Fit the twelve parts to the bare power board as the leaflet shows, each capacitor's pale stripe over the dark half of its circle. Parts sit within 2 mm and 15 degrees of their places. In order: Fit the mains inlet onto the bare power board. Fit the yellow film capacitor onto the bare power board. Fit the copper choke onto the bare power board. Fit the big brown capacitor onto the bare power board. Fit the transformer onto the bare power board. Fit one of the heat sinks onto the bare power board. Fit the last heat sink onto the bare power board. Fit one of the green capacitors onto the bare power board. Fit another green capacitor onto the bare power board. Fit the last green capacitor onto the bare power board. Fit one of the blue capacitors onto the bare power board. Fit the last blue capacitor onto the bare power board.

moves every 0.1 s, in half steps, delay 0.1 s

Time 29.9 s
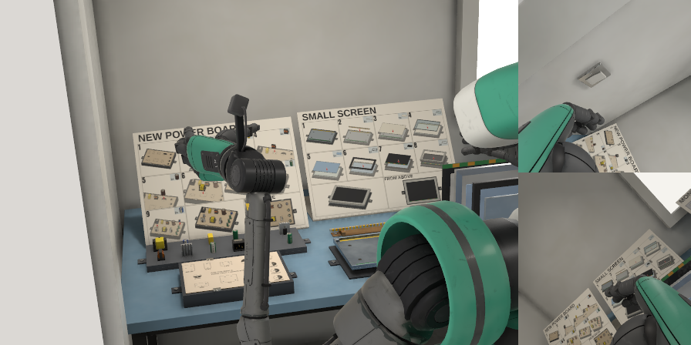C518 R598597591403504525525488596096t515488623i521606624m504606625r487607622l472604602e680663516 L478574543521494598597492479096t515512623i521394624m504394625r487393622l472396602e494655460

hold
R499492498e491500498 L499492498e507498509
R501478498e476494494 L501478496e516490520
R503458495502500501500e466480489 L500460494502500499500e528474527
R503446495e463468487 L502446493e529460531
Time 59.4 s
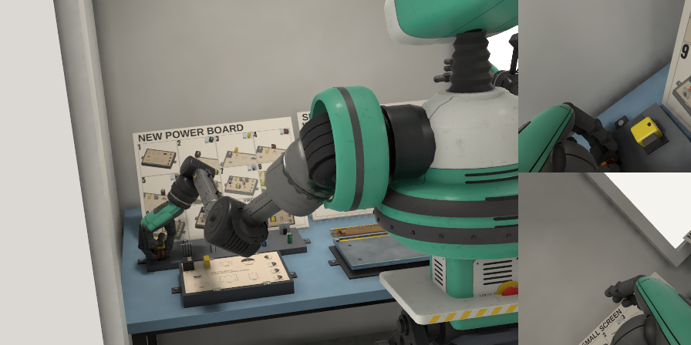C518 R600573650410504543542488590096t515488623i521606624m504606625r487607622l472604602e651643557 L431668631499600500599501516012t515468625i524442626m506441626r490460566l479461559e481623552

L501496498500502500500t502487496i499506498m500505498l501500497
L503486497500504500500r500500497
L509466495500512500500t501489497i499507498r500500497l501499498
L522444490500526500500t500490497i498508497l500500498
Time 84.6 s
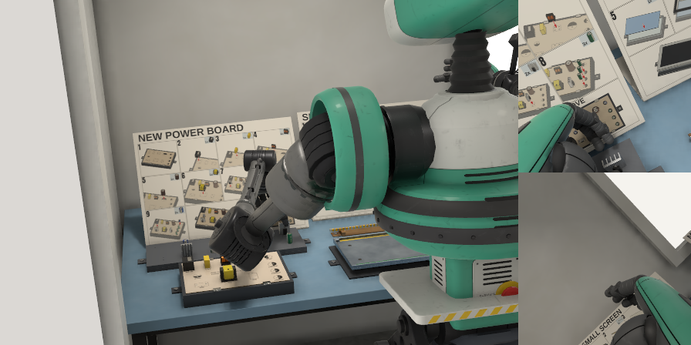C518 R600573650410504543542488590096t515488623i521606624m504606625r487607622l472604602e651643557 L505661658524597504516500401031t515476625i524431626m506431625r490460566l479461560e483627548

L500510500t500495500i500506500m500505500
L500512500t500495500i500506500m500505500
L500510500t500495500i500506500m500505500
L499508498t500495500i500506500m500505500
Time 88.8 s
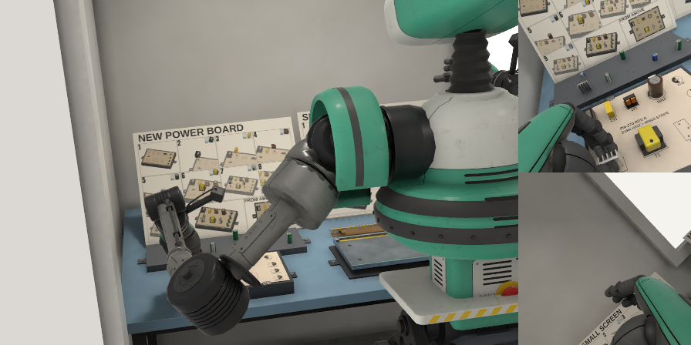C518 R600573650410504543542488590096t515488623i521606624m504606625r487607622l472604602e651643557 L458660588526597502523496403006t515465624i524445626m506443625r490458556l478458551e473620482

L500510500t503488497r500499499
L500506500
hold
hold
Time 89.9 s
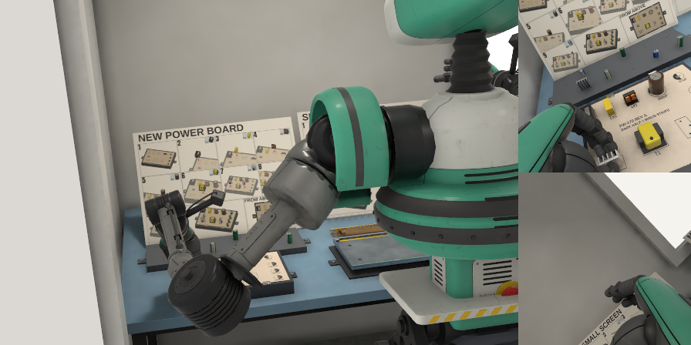C518 R600573650410504543542488590096t515488623i521606624m504606625r487607622l472604602e651643557 L458662588525597502524496403010t515467625i524443626m506442625r490457556l478458551e474621482

L500492500t500507499l500501503
L500488500t500503500r500502507l501502506
L501482502r500501504l500501504
L498474509
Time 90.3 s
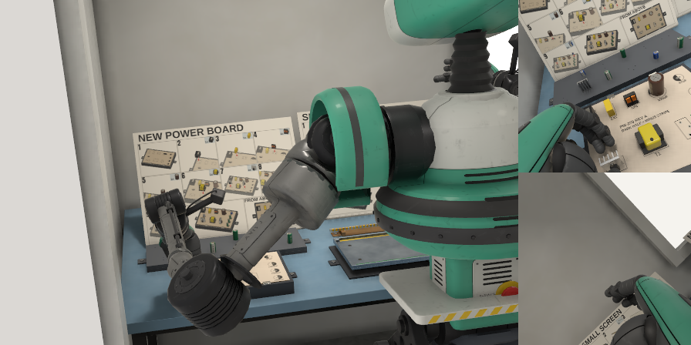C518 R600573650410504543542488590096t515488623i521606624m504606625r487607622l472604602e651643557 L458661588525597502524496403026t515475624i524434625m506434625r490459560l478459554e474620482

L495470520502502499500r500500502l500500502
L489478543
L484490569502504499500r500500502e456478558
L476496594502504499500r500500502l500500501
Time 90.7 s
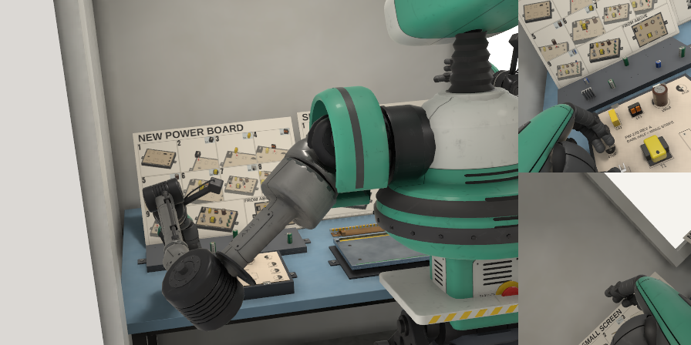C518 R600573649410504543542488590096t515488623i521606624m504606625r487607622l472604602e651643557 L457656592526597503523497403025t515474625i524433625m506434625r490459564l478460558e470619485

L470498608504504499500
L467500613504504501500e465482605
L467502613504504501500l501501501e485498610
L471510604504504501500e505514607
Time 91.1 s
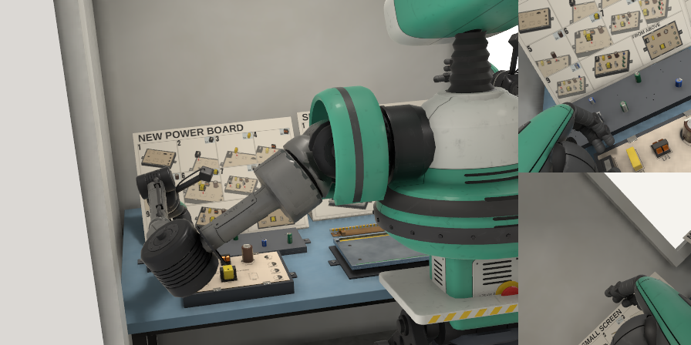C518 R600573650410505543542488590096t515488623i521606624m504606625r487607622l472604602e651643557 L451656614526597502519497402025t515474625i524433625m506434625r490459566l478460559e460614510

L476518592506502500500
L483522567
L489516543
L495508520502502501500
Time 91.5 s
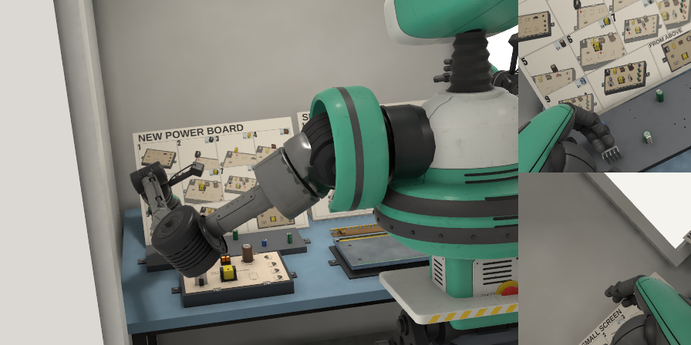C518 R600573650410504543542488590096t515488623i521606624m504606625r487607622l472604602e651643557 L446659631526596504518499402025t515474625i524433625m506434625r490459566l479461560e463616525

hold
L501500502501500502500
L502500499
hold
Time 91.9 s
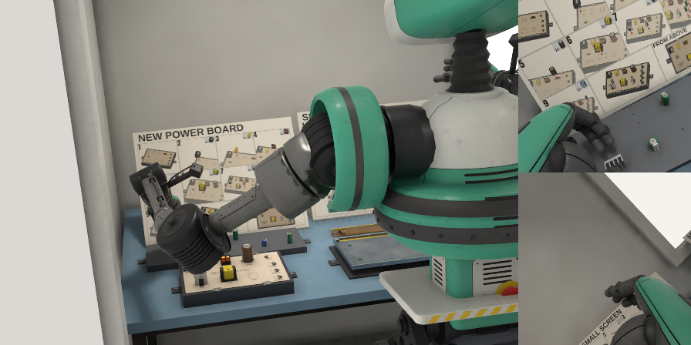C518 R600573650410504543542488590096t515488623i521606624m504606625r487607622l472604602e651643557 L446660632525597504517500401025t515474625i524433625m506434625r490459566l479461560e464617527

hold
L500512500t500494500i500504500m500505500
L500524500
L502530499i500504500
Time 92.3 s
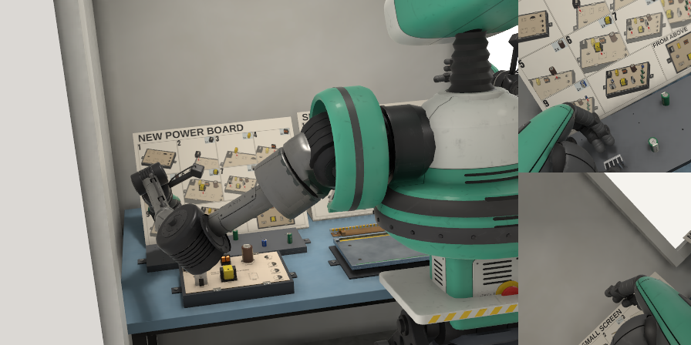C518 R600573650410504543542488590096t515488623i521606624m504606625r487607622l472604602e651643557 L446660632525597505517500401023t515472625i524434625m506435625r490459566l479461560e464617526

L502522501t500495500i500504500m500505500
L500514500t500495500i500504500
Lt499495500i500504500m500505500
Lt499500500i500504500m500499500
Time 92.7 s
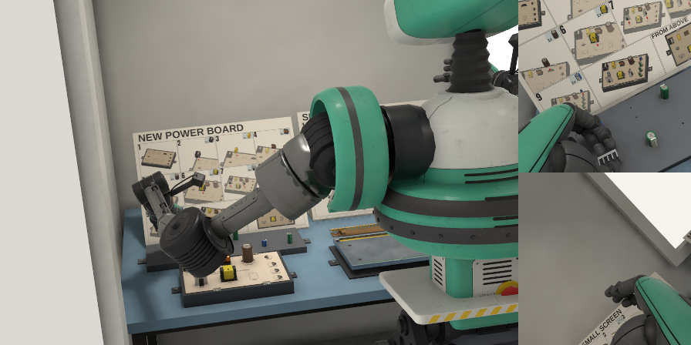C518 R600573650410504543542488590096t515488623i521606624m504606625r487607622l472604602e651643557 L446665632525597504517500401010t516466625i524440625m506441625r490459566l479461560e465618527

Li500504500m500499500
Li500505500
Li500505500
Lt501494498i499501499m500502499
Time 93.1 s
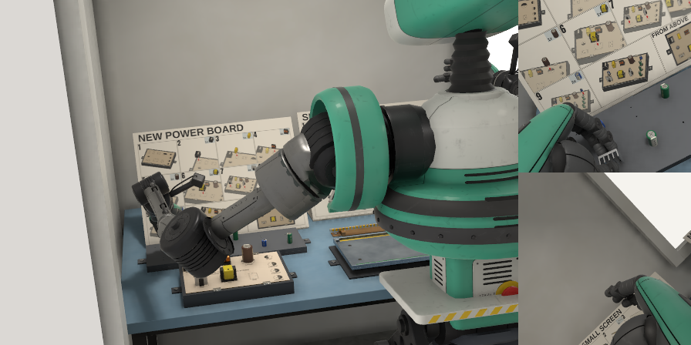C518 R600573650410504543542488590096t515488623i521606624m504606625r487607622l472604602e651643557 L446665632525597504517500401009t515466625i524443626m506440625r490459566l479461560e465619527

L502494499t501488496i499502498m500504498r500500498l500499498
L502482499t501487496i498503498m500505498r500500497l501500497
L507464494502508499500t501491498m500504499l501500497
L517442485500518500500t501493498r500500497l501500497
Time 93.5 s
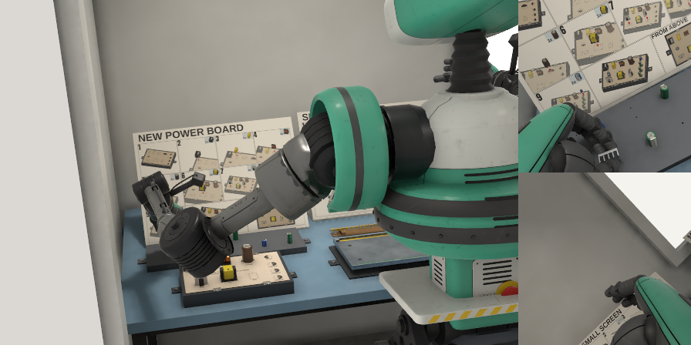C518 R600573650410504543542488590096t515488623i521606624m504606625r487607622l472604602e651643557 L446664632525597504517500401006t515463624i524443625m507440625r490460564l479461557e464618526

L533438470500536500500m499505498r500500497
L550450455500556500500l500500498
L564472441499572498500t501492497i499505498r500500497l500500498
L571486435498580499500t501490497i499506498m500505498l500500498
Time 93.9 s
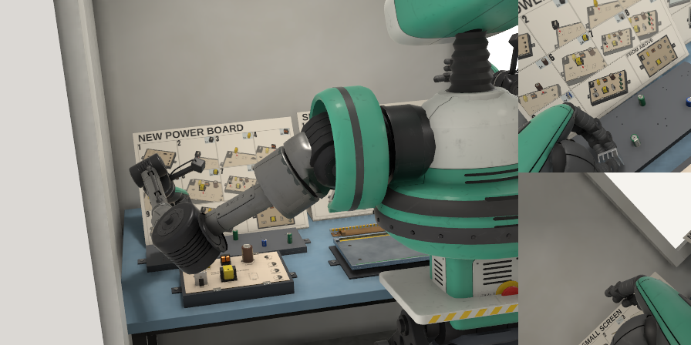C518 R600573650410504543542488590096t515488623i521606624m504606625r487607622l472604602e651643557 L452654627525597499495500400006t515463624i523443625m506441625r491460561l479461555e462615524

L574496432498584499500r500499497l500499498
L576500431498586501500
L578502430498586499500m500506497r499499498l500499499
L580508430498586499500r499499499l500499499
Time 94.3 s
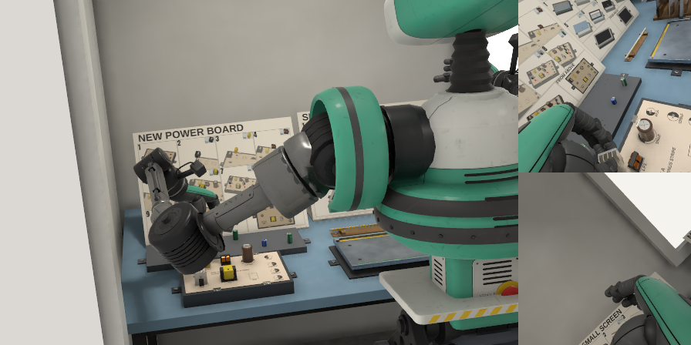C518 R600573650410504543542488590096t515488623i521606624m504606625r487607622l472604602e651643557 L466652613520597485443499418006t515463624i523443625m506441625r491459558l479460552e461614522

L575516433498582499500
L570530437498574499500
L556534449498560499500r500499499l500499499
L540530464498542499500
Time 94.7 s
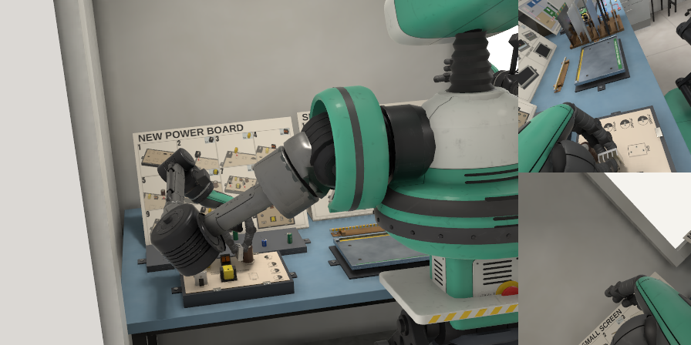C518 R600573650410504543542488590096t515488623i521606624m504606625r487607622l472604602e651643557 L482657598507597475406498465006t515463624i523443625m507441625r490458557l478459551e463616522

L521518480499524498500
hold
L503502497
hold
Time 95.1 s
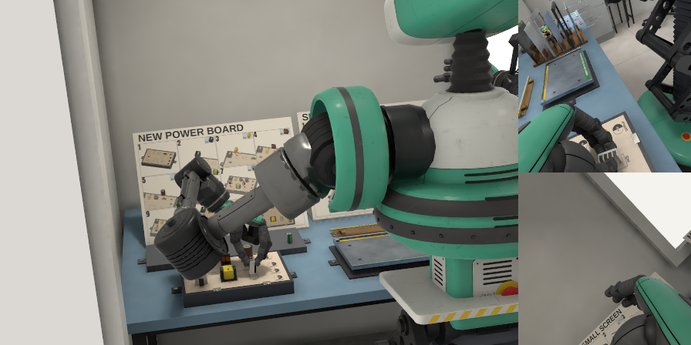C518 R600573650410504543542488590096t515488623i521606624m504606625r487607622l472604602e651643557 L486660594504597474402499480006t515463624i523443625m507441625r490458556l478458551e463617523

hold
L496500499502490491500
L493502498505480482500
L493506498504482484500
L498510499
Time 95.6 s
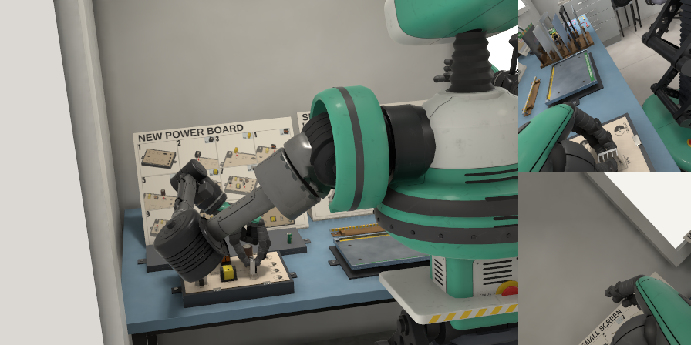C518 R600573650410504543542488590096t515488623i521606624m504606625r487607622l472604602e651643557 L485660594513596477404507472006t515463624i523443625m507441625r490458556l478458551e463618519

L500510500
L500510500500500500500
L500506500
hold
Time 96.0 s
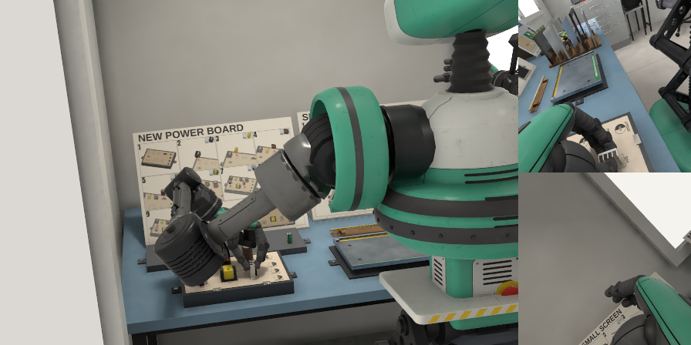C518 R600573650410504543542488590096t515488623i521606624m504606625r487607622l472604602e651643557 L485662594515596477405508470006t515463624i523443625m507441625r490458556l478458551e464618519

hold
hold
Lt501493498i500504499m499505498
L500498500t500498499i500501499m500502499
Lt500501500i500499500m500499500
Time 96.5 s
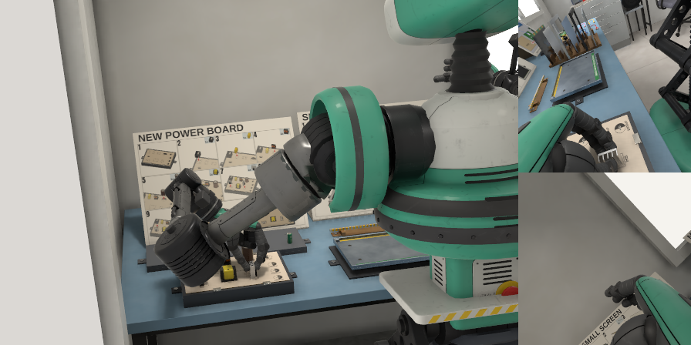C518 R600573650410504543542488590096t515488623i521606624m504606625r487607622l472604602e651643557 L485662594515596477405508470006t515463624i524443625m507441625r490458556l478458551e464619519

L500498500t500501500i499499500m500498500
Lt500502500i500498500m500497500
L500498500t500502500i500497500m500497500
L500496500t500506500i500494500m500495500r500501501l500501501
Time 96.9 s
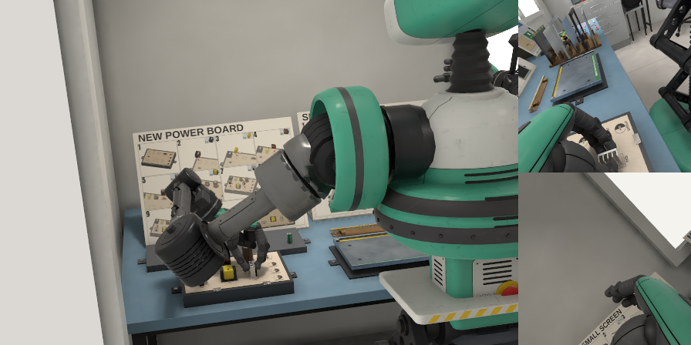C518 R600573650410504543542488590096t515488623i521606624m504606625r487607622l472604602e651643557 L485662594515596477405508470010t514465624i523442625m506439625r490458556l478458551e464618519

L500492500t500507500i500493500m500495500r500503503
L501484502500498500500r500502506l501502505
L498476509502494501500t501503500i500497500l501501503
L494466529505484503500l501501506
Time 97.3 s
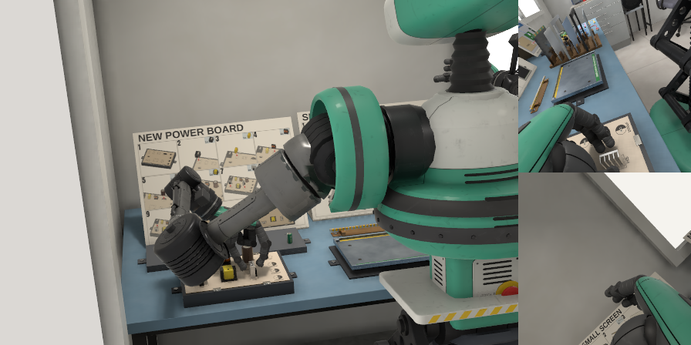C518 R600573650410504543542488590096t515488623i521606624m504606625r487607622l472604602e651643557 L485661594515596477405508470023t514472624i523435625m507434625r490460559l478459553e463618519

L490462553505470505500r500500502l500501504
L484470583508454508500r500500502l500501504
L480484605510442512500r500500502l500500502
L477494619510434514500r500500502
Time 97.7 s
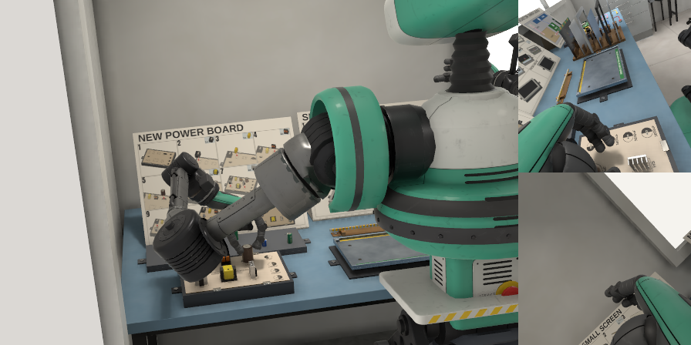C518 R600573650410504543542488590096t515488623i521606624m504606625r487607622l472604602e651643557 L483654604515597484412506453025t515473624i523434625m507433625r490460563l478461558e463617522

L478500622510432514500r500500502
L479504624509430516500
L478512622507430519500
L478526616505434517500
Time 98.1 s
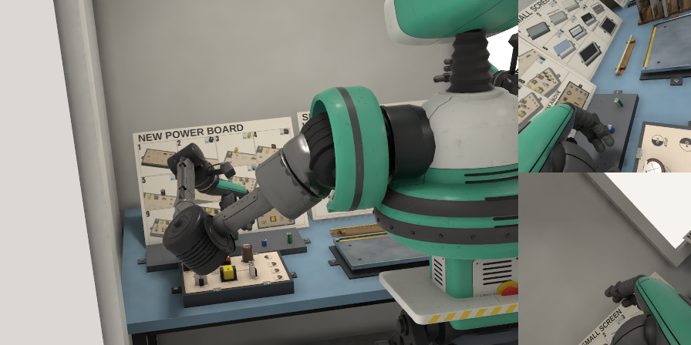C518 R600573650410504543542488590096t515488623i521606624m504606625r487607622l472604602e651643557 L479654629511599495441502419025t515473624i523434625m507433625r490460566l478461559e466619531

L483538604504442515500
L489538578504458513500
L493528550503472510500
L496514522502486506500
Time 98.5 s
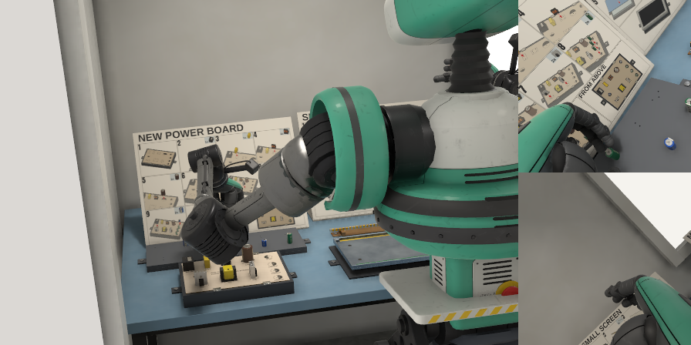C518 R600573650410504543542488590096t515488623i521606624m504606625r487607622l472604602e651643557 L475659650502600500476500403025t515473624i523434625m507433625r490460566l478461560e473620543

hold
L500500500
hold
hold
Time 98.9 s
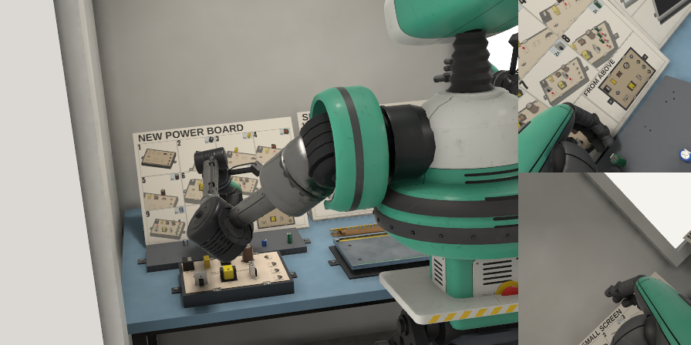C518 R600573650410504543542488590096t515488623i521606624m504606625r487607622l472604602e651643557 L474661653499600500482500402025t515473624i523434625m507433625r490460566l478461560e474621545

L502512499t500496500i500504500m500505500
L502522499
L502528499t500496500i500505500m500505500
L500522500t500496500i500505500m500505500
L500514500i500505500m500505500
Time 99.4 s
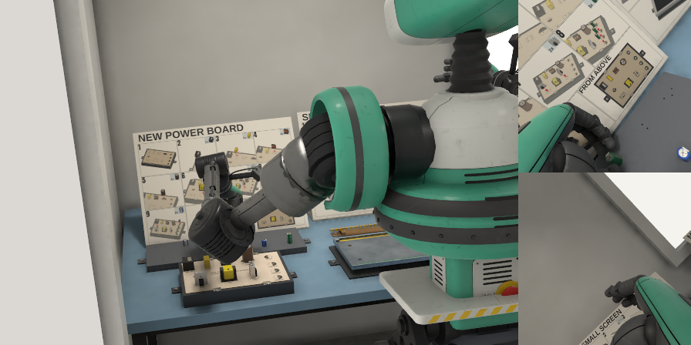C518 R600573650410504543542488590096t515488623i521606624m504606625r487607622l472604602e651643557 L475665653499600500482500402016t515469624i523438625m506438625r490460566l478461560e475622545

Lt500496500i500505500m500505500
Lt500496500i500505500m500505500
Li500505500m500505500
L500500500t500499500i500501500m500501500
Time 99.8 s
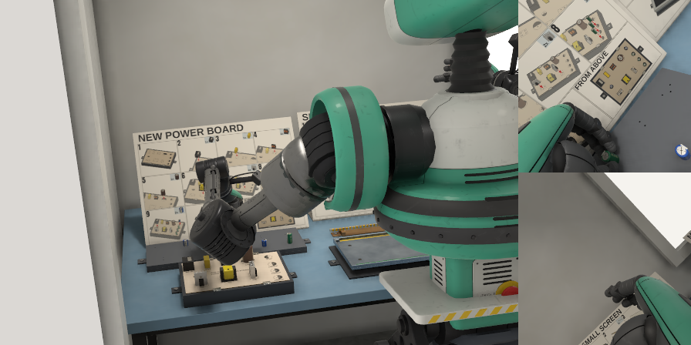C518 R600573650410504543542488590096t515488623i521606624m504606625r487607622l472604602e651643557 L474666653499600500482500402008t515466624i524443626m507443626r490460566l478461560e476622545

Lt500494498i499502499m499502498r500500499l500500499
Lt501490496i499503498m499504497r500500497l501500497
L500494500t501488496i499505498m499505497
L502482499500502500500t501490497r500500497
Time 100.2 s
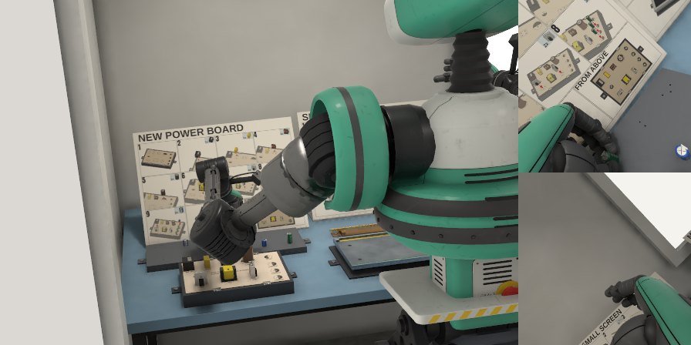C518 R600573650410504543542488590096t515488623i521606624m504606625r487607622l472604602e651643557 L474666653499600500482500402005t516464624i523444625m506444625r490460565l479461558e476622545

L504462491500508500500i499506498m500506497r500500497l501500498
L510444476500520500500t500491497l500500498
L519444455500538500500m500506498r500500497l500500498
L531456431498558501500i499505498r500499497l500500498
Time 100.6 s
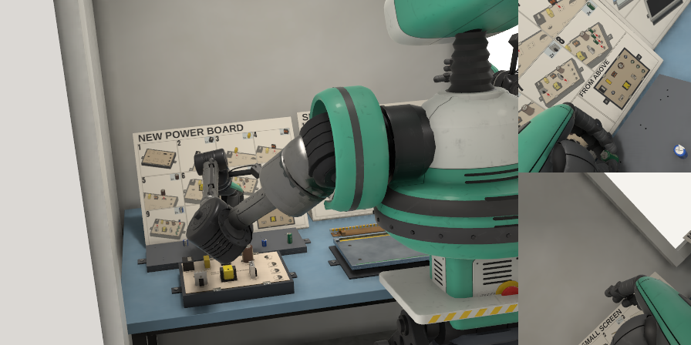C518 R600573650410504543542488590096t515488623i521606624m504606625r487607622l472604602e651643557 L475660651499600500476500403004t516464624i524445625m506444625r490460561l479461555e474621544

L538476413498572501500
L543490403498580501500t500490497r500499498l500499498
L545498400498584499500
L545498400498586499500
